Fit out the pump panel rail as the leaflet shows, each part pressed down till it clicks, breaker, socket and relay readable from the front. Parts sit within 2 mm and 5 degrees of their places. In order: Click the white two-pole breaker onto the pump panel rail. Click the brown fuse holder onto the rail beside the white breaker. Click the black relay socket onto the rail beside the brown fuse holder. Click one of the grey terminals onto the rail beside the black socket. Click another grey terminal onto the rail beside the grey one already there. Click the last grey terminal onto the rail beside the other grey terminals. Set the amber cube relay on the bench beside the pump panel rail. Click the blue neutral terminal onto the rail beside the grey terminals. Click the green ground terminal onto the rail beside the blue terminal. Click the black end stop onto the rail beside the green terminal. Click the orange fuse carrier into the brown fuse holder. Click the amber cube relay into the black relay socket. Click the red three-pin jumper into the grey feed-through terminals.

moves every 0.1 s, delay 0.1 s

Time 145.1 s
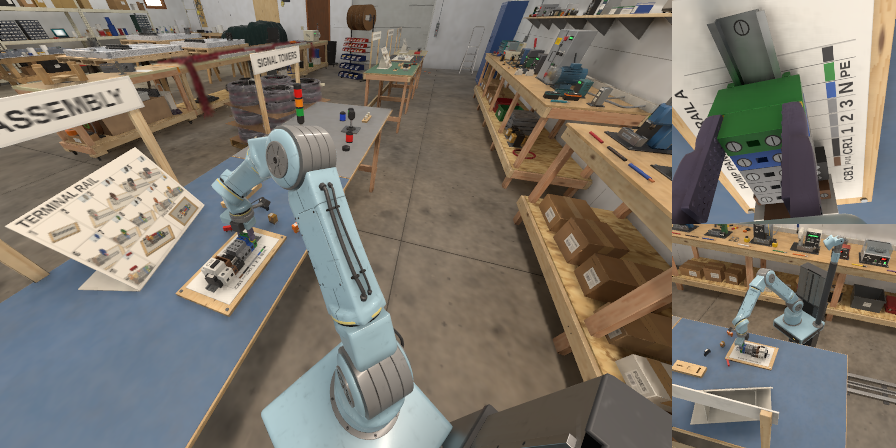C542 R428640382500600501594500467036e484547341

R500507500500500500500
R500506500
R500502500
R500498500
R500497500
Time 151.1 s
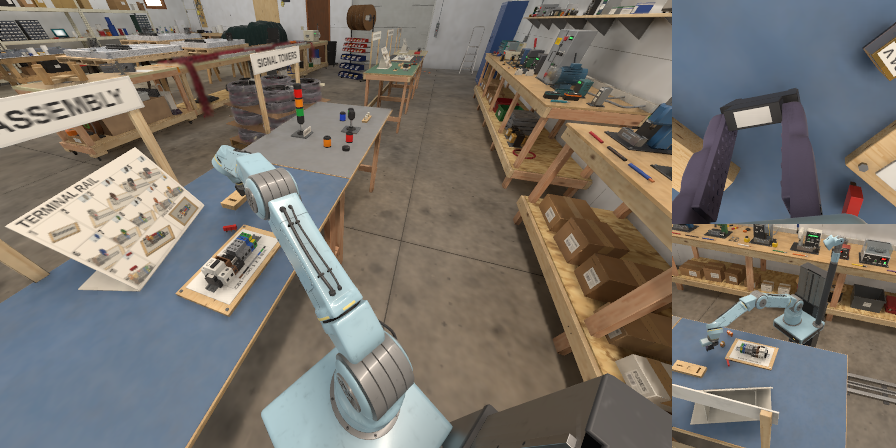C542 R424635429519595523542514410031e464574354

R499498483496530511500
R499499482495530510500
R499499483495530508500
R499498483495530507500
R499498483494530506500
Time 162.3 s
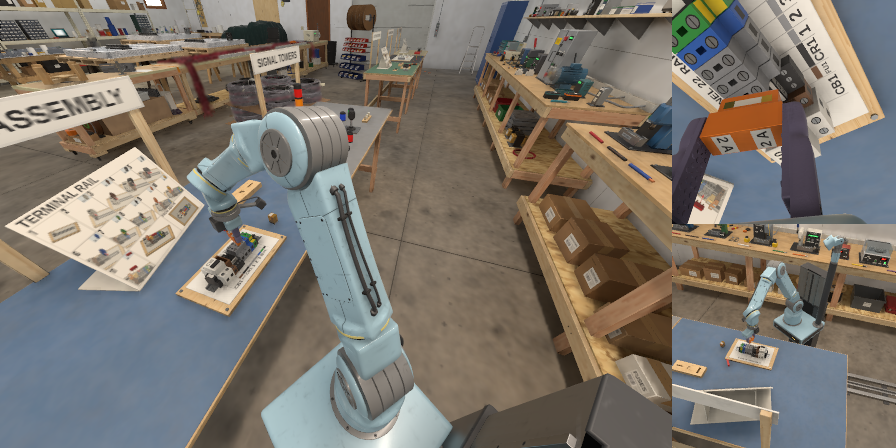C542 R425623362500600500583500444045e488536324

R485507483500480500500
R492512491500488500500
R497513497
R499509499
R500503500500500501500
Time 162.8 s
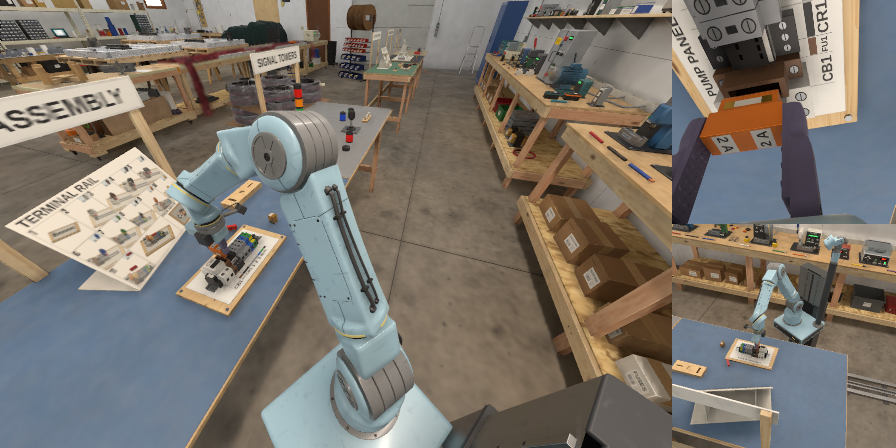C542 R420627355501600500594500467045e485538325

hold
hold
hold
R499501498
R498503497
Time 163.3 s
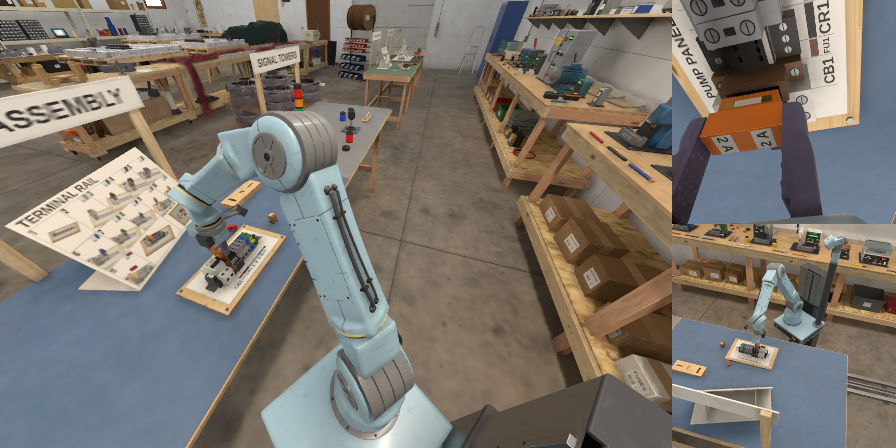C542 R420628355500600500594500467045e485537325

R498505498
R499505499
R500505499
R500506500
R500506500
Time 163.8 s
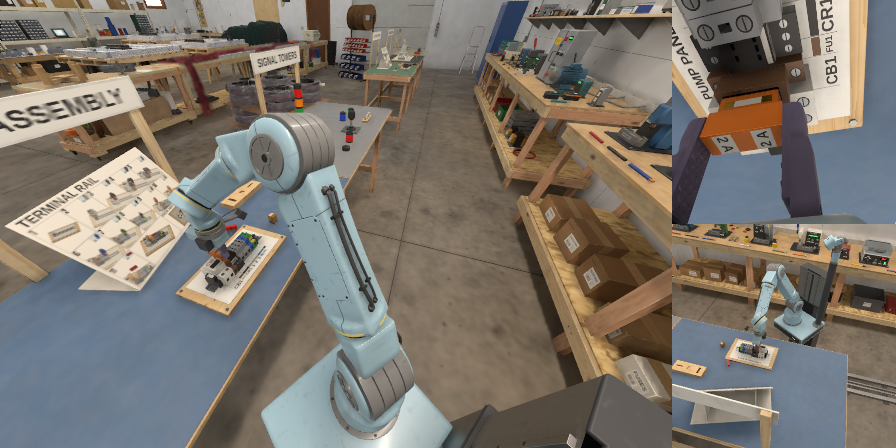C542 R419630354500600500594500467045e484538326

R500506500
R500505500
R500506500500500499500
R500506500
R500507500
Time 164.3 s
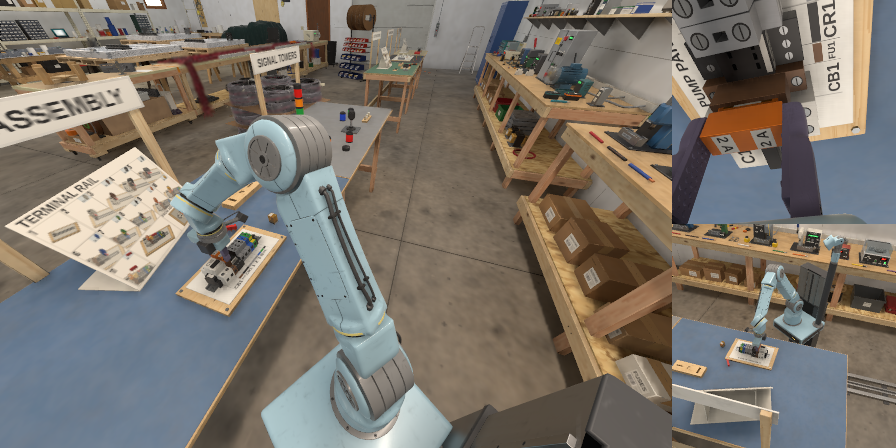C542 R419633354500600501594500467045e483539327

R500508500
R500508500
R500507500
R500505500
R500503500
R500501500
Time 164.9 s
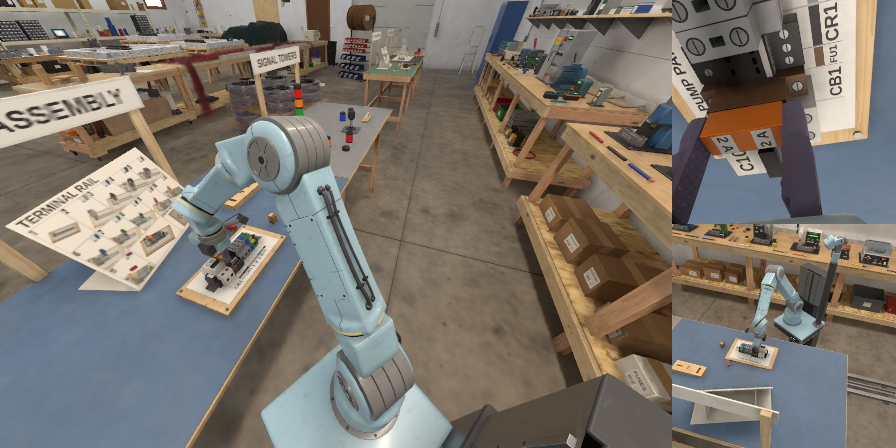C542 R419634355500600501594501467045e482539328

R500499500
R500498500
hold
hold
R500500500
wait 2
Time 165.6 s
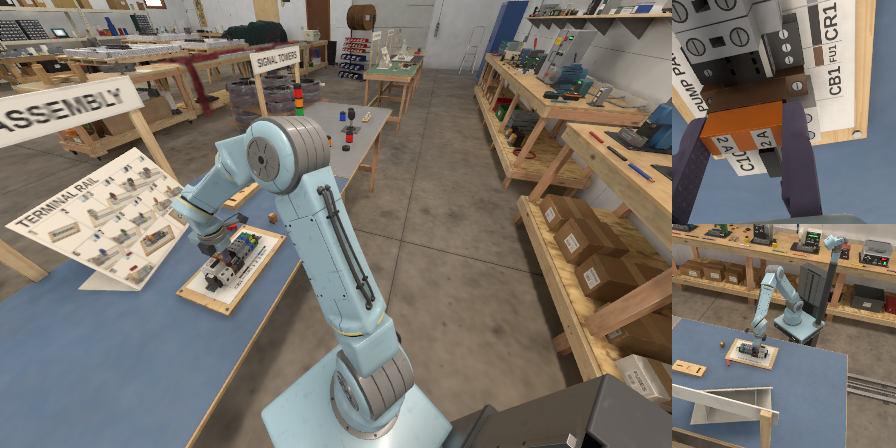C542 R419634354500600501594500467045e482540327

hold
R500500500500500500515
R500500500500500500509
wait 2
R500499500
R501496500
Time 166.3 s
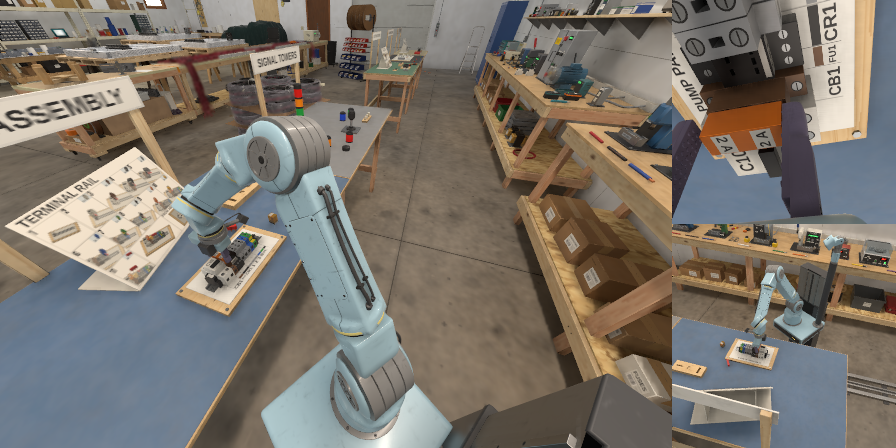C542 R419634354500600501594500467054e482539327

R502493499
R501490499
R501489503
R505491515500501500500
R511495528500502500486
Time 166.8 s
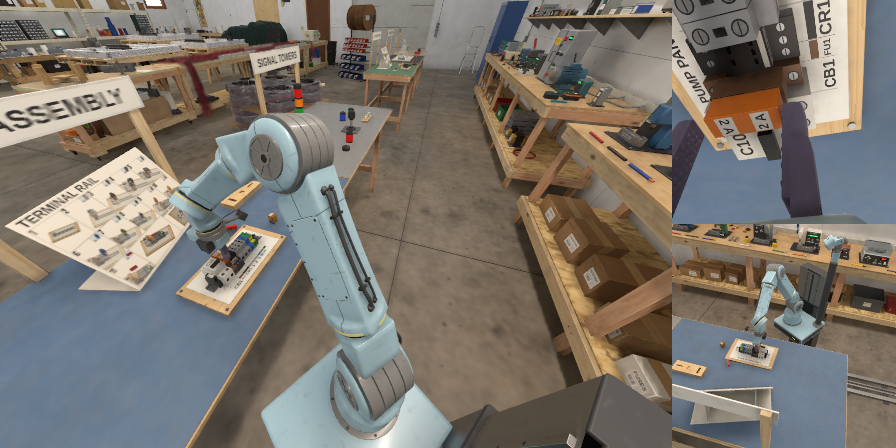C542 R420630356500600501594500467054e485538327

R516501542499503500500
R519506551500504500500
R521509555500505500500
R520508554500505500500
R521508555500505500500
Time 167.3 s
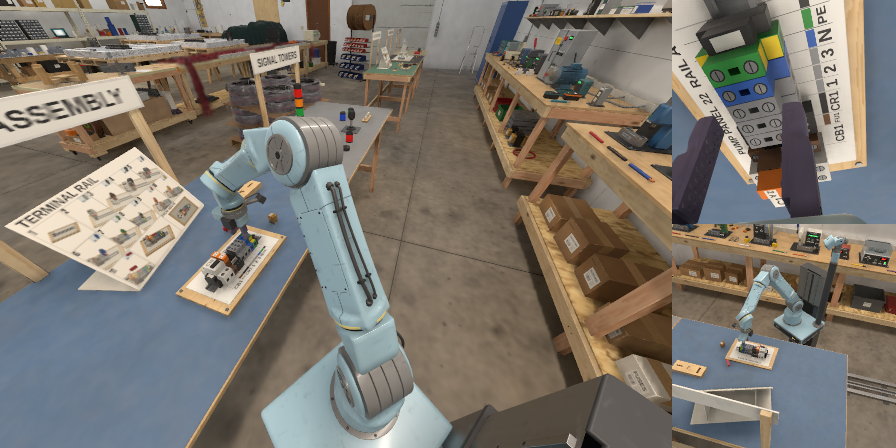C542 R429631381500600500592500460040e488545339

R521508554500504500500
R521508554500504500500
R519508553500505500500
R517508545500504500500
R513508534501503500500
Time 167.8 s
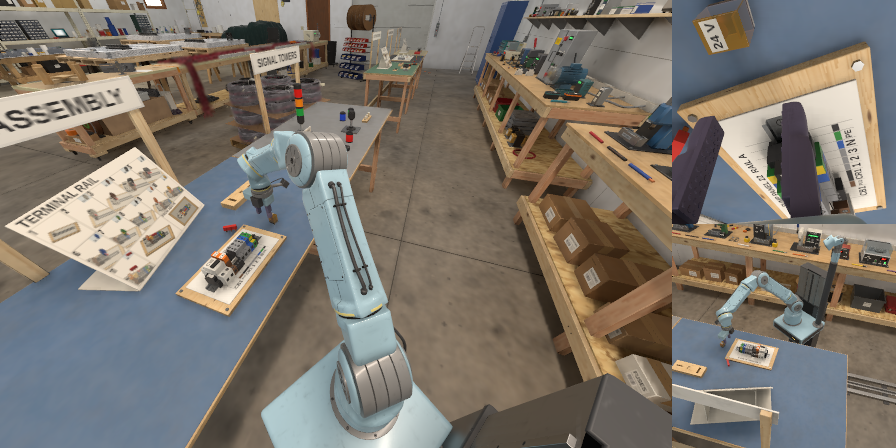C542 R439635408500600499588499453040e490555352

R508509520
R503510508
R500506502500500500500
hold
hold
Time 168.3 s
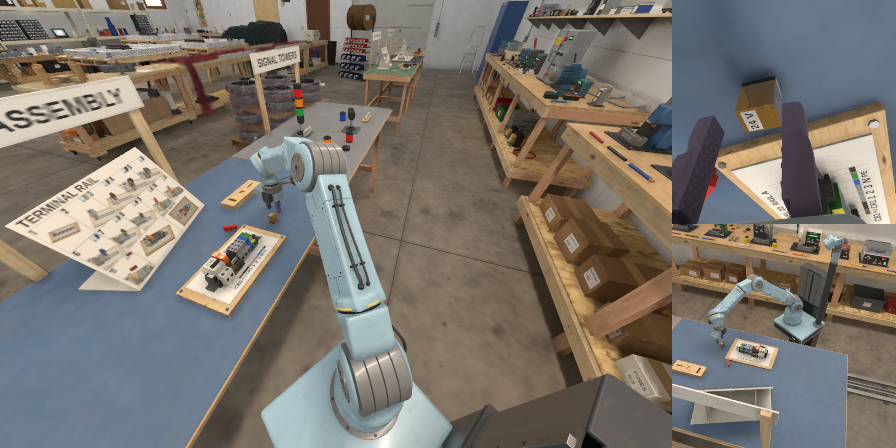C542 R443640418500600500587500450040e490561358

R500500499
hold
hold
R497503498500499500500
R495507495
R493514494500498500500
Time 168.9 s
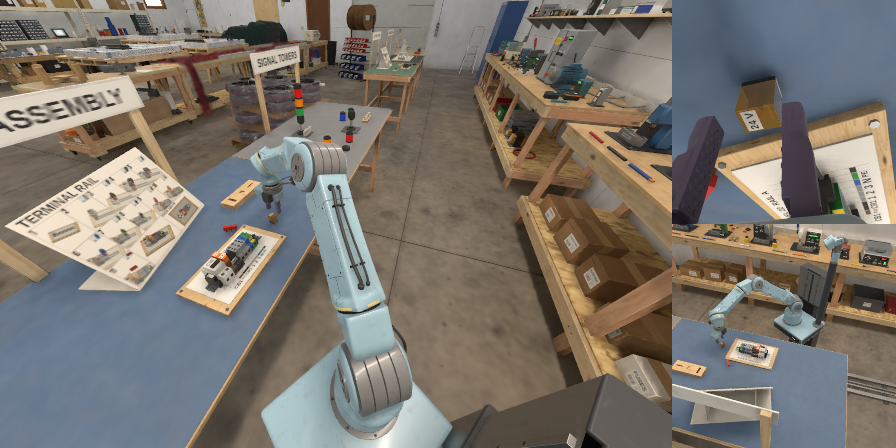C542 R442641417500600500587500451040e489561357

R493518495
R495517498
R498512500
hold
R500501500
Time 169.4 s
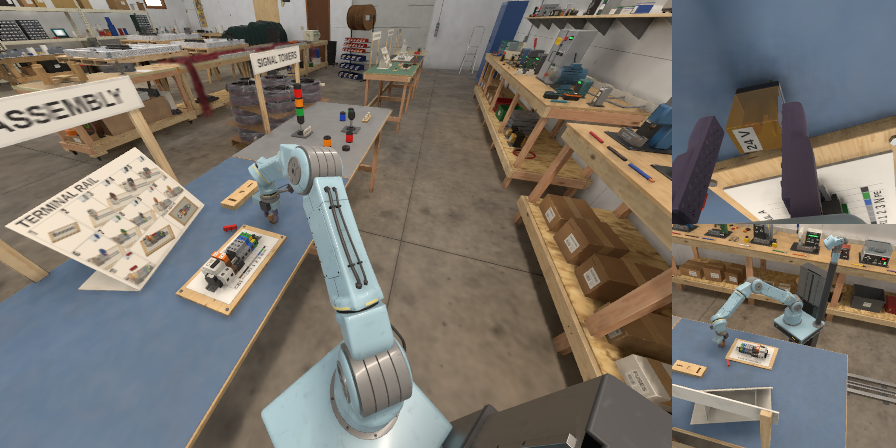C542 R440648416501600500588500452040e488564359

R500500500500500501460
hold
hold
hold
hold
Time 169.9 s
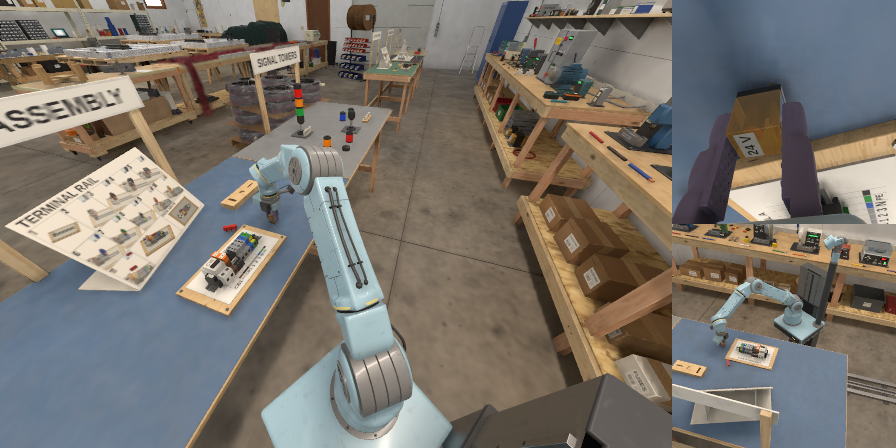C542 R440649416500600500588500452028e488564359

hold
R500494500
R500486499
R499473497500499500500
R497463492
